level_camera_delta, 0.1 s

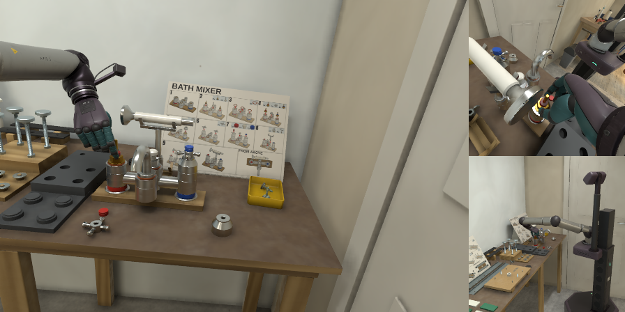R -265 281 659, 35 93 11, 39 -4 -92, 14, tips 15 26 124, 15 68 125, 7 43 70, -10 40 64, -21 39 57. Base. Camera 407, 4 36 93, 99 -12 0

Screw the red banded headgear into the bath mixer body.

R501501500500500500507t501495500i499504500m500500502r500500502l500499503 B500500500
